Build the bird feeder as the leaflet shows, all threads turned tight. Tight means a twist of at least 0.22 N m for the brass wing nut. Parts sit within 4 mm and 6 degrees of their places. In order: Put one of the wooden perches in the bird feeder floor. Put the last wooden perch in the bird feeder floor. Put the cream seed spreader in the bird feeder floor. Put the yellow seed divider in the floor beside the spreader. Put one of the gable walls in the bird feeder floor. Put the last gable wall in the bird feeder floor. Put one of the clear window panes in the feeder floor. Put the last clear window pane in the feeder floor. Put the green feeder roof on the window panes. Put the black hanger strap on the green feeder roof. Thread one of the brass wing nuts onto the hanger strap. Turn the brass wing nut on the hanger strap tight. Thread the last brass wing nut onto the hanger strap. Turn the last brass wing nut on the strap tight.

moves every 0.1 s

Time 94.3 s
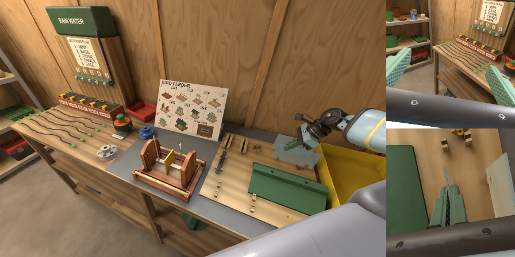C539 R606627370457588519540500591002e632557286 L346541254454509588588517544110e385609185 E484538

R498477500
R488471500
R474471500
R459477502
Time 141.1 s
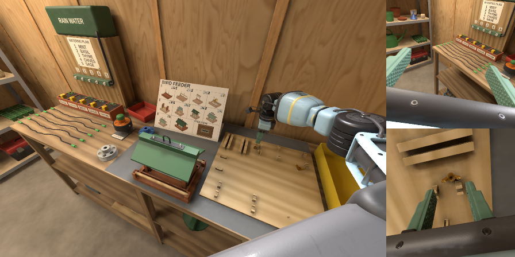C539 R583631390499600500539500592044e598560316 L346541253454509588588517544110e385609185 E484538

R500509500
R501519500
R501526500500501500500
R500526501
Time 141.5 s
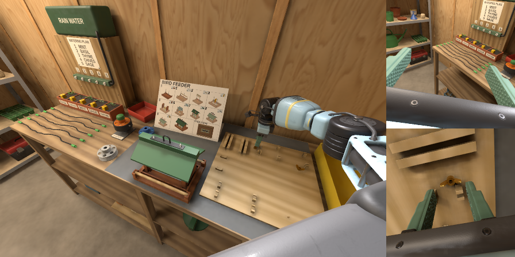C539 R583638390500600500540501592044e596563317 L346541253454509588588517544110e385609185 E484538

R500523501
R500518500
R500510500
hold
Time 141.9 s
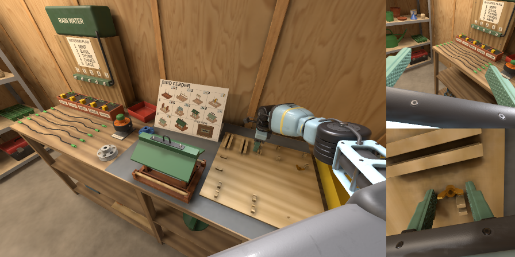C539 R583646390500600500540500592044e593567317 L346541253454509588588517544110e385609184 E484538

hold
R499500500500500500460
R499500500500500499460
R500500500500500499460
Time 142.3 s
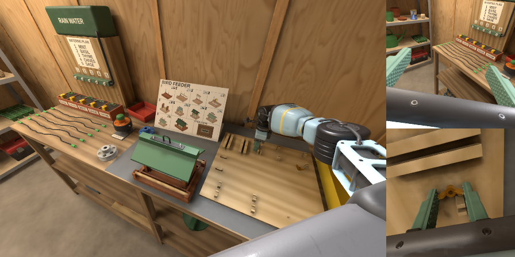C539 R583646390500600500540500592035e593567317 L346541253454509588588517544110e385609185 E484538

R500500500500500500500
hold
hold
R500489499
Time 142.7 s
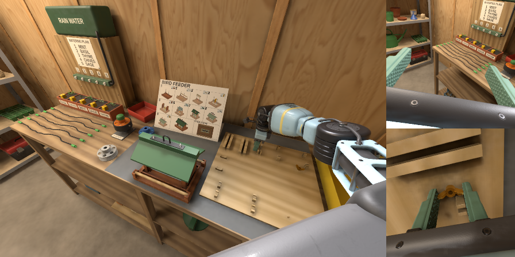C539 R583646390500600500540500592035e593567317 L346541253454509588588517544110e385609185 E484538

R498477498500499500500
R488470494500493500500
R476470487500487500500
R469471482500483500500
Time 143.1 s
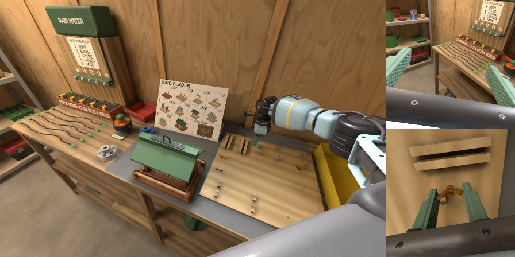C539 R576633386500600501528499596035e599561315 L346541253454509588588517544110e385609185 E484538

R466474480500482500500
R465475481500481500500e506485498
R465475481499481500500e502485500
R464475481499481500500
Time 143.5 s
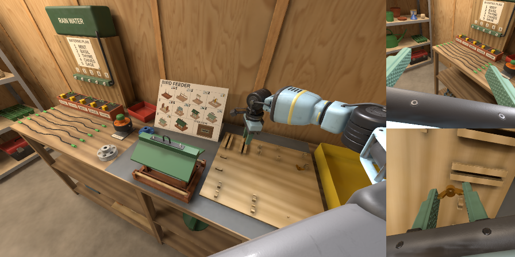C539 R563623379500600501503499600035e603554314 L346541253454509588588517544110e385609185 E484538

R465476480499481500500
R465476482500480500500
R466478483500481500500
R467480484500481500500
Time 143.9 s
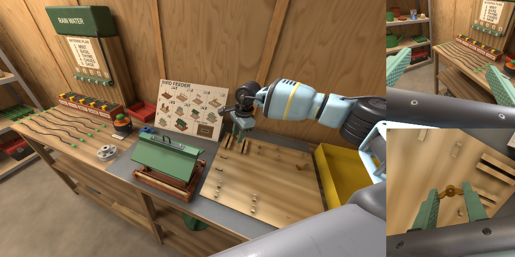C539 R546612370500600501470499596035e601550315 L346541253454509588588517544110e385609184 E484538

R468480485500481500500
R468482485499481500500
R468483486499481500500
R469485487500481500500
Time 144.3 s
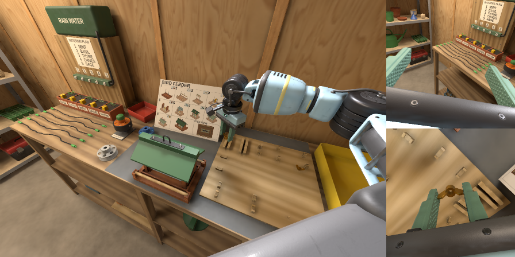C539 R532604363500600500444500583035e596547318 L346541253454509588588517544110e385609184 E484538

R470486488500481500500e484491506
R471487489500481501500e483491506
R472488490500481500500
R472490490500481500500
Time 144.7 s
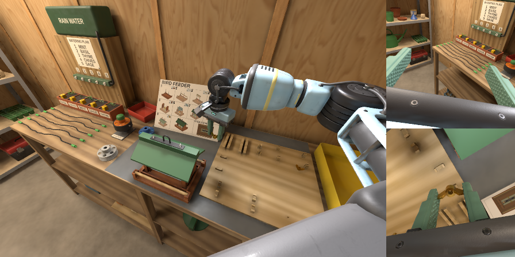C539 R520599359500600500423500563035e588544321 L346541253454509588588517544110e385609185 E484538

R472490491500481500500
R473490491500480500500
R473490491500481500500
R473491492500481500500
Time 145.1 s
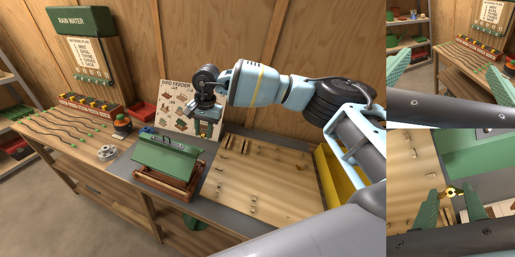C539 R508594355500600500408500538035e579542323 L346541253454509588588517544110e385609185 E484538

R475493492500481500500
R477494492500481500500
R479495493500481500500
R480496494500481500500
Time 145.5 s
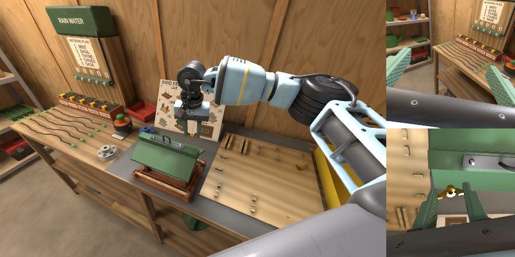C539 R498592351500600500400500510035e571541324 L346541253454509588588517544110e385609185 E484538

R481498495500481500500
R483499495500481500500
R485500495500481500500
R486501496500482501500
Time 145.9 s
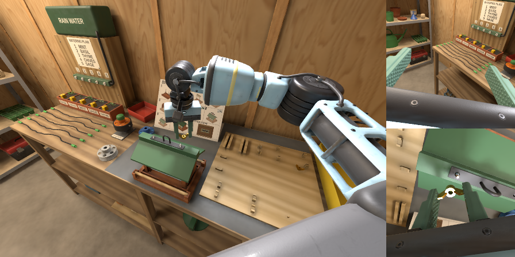C539 R491591349500600500401500484035e564541325 L346541253454509588588517544110e385609185 E484538

R487501497500483501500
R490501497501487500500
R493500498501489500500
R496500499500479500500
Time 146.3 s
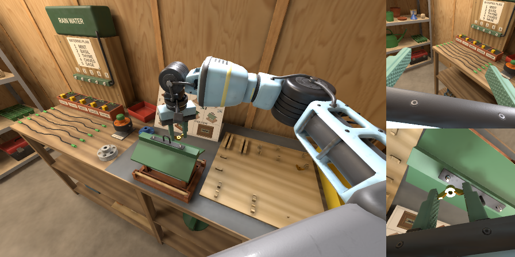C539 R487592348499600500408500460035e561541325 L346541253454509588588517544110e385609185 E484538

R499500500500467500500
R500500500500462500500e500498500
R501500500501464499500
R500500500501477499500
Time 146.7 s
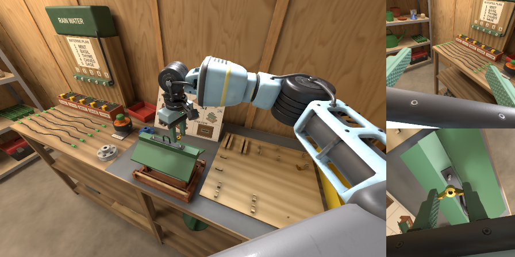C539 R487592348500600501441500419035e560541325 L346541253454509588588517544110e385609185 E484538

R500500500
hold
hold
R500501500
R501503499
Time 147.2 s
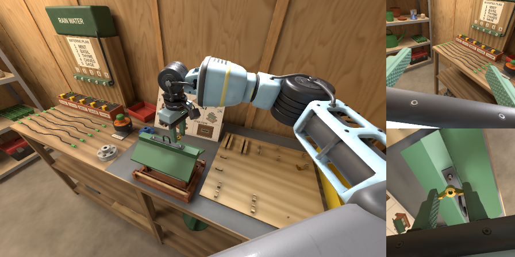C539 R487592348500600501443500418035e560541325 L346541253454509588588517544110e385609185 E484538

R502505498
R503505498
R502505499499499500500
R502505499
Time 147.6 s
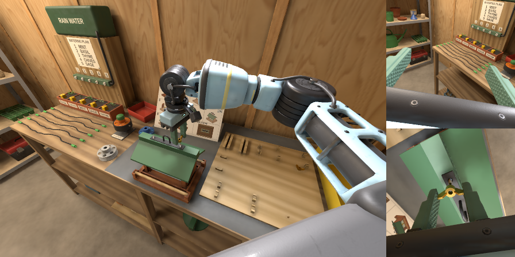C539 R488594347500600500444500417035e561542325 L346541253454509588588517544110e385609185 E484538

R502505499
R501506499
R501506499
R501505499500500499500
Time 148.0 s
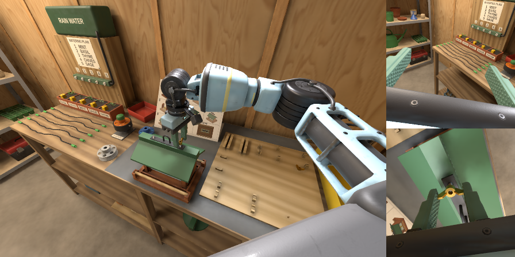C539 R488596347500600500444500417035e562544325 L346541253454509588588517544110e385609185 E484538

R500505500
R500505500
R500505500
R500504500
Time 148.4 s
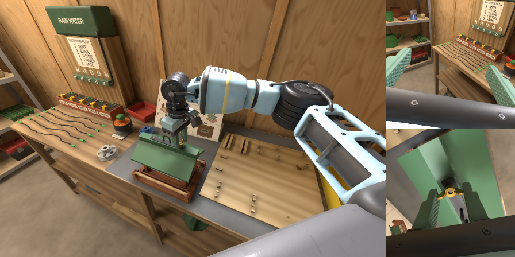C539 R488598347501600500444500417035e562545325 L346541253454509588588517544110e385609185 E484538

R500504500
R500500500
hold
hold
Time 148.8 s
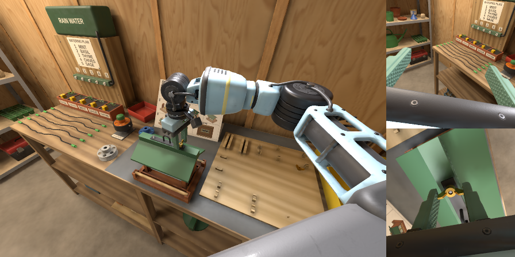C539 R488599347501600500444500417035e562545325 L346541253454509588588517544110e385609185 E484538

hold
hold
hold
R500500500500523500500
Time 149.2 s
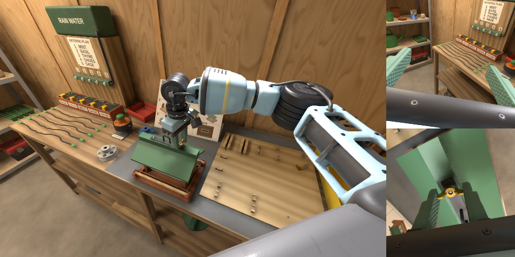C539 R488599347501600500440500420035e562545325 L346541253454509588588517544110e385609185 E484538

R500500500500545500500
R500500500500553500500
R500500500500554500500
R500500500500554500500
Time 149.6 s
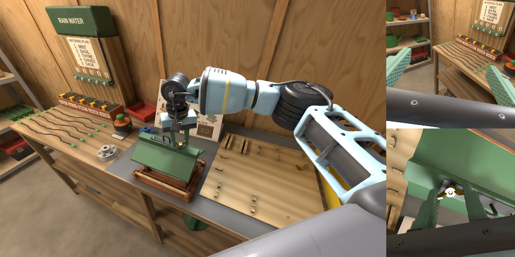C539 R488599347501600500401501486035e562545325 L346541253454509588588517544110e385609185 E484538

R500500500500554500500
R500500500500554500500
R500500500500554500500e501495500
R500500500500553500500
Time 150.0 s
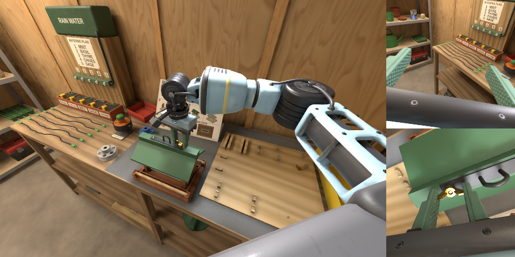C539 R488599347501600499416501554035e562544325 L346541253454509588588517544110e385609184 E484538

R500500500500553500500
R500500500500554500500
R499500500500554500500
R499500500500554500500
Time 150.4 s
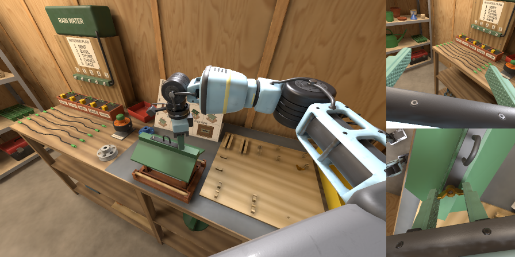C539 R488599347501600500491501600035e562543325 L346541253454509588588517544110e385609184 E484538

R499500500500554500500
R499500500500554500500
R499500500500554500500e500495499
R499500500500554500500
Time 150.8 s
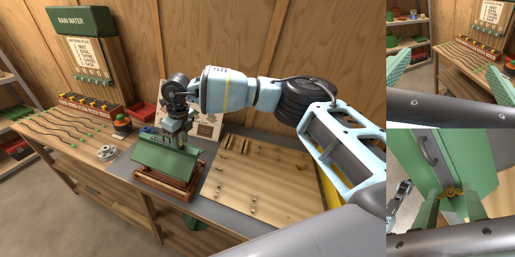C539 R488599347501600500566500575035e562542325 L346541253454509588588517544110e385609185 E484538

R500500500500554500500
R500500501500554500500
R500500501500554500500
R500500501500554500500
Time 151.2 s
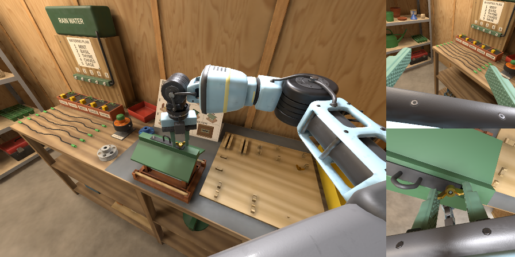C539 R488599347500600500600500504035e562541325 L346541253454509588588517544110e385609185 E484538

R500500501500554500500
R500500501500554500500e499494499
R500500501500554500500
R500500501500553500500
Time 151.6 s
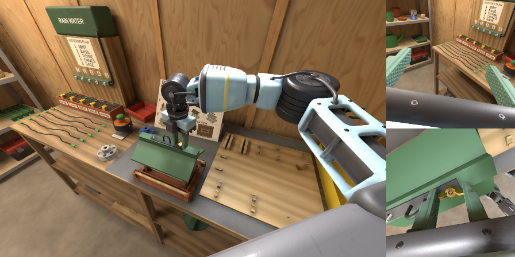C539 R488599347501600500572499431035e562539325 L346541253454509588588517544110e385609185 E484538

R500500501500554500500
R500500500500554500500
R500500500500550500510
R500500500500531500509
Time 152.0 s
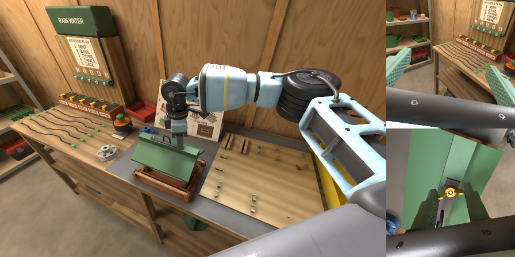C539 R488599347501600500506500400044e561538324 L346541253454509588588517544110e385609185 E484538

R500500500500512500500
hold
R500501500500496500500
R500501500500478500500
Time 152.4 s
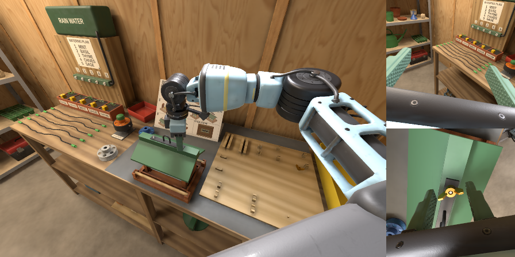C539 R488599347500600500508500400044e561538325 L346541253454509588588517544110e385609185 E484538

R500500500500459500500
R500500500500450500500
R500500500500448500500e500500500
R500500500500448500500
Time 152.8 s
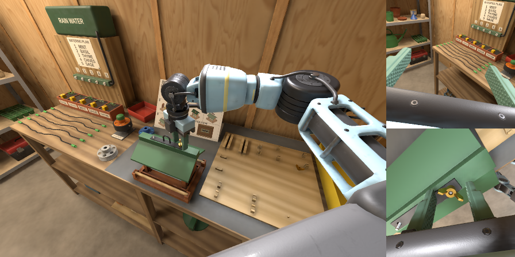C539 R488599347501600500573499432044e562539325 L346541253454509588588517544110e385609185 E484538

R500500500500448500500
R500500500500448500500
R501500500500448500500
R500500500500448500500
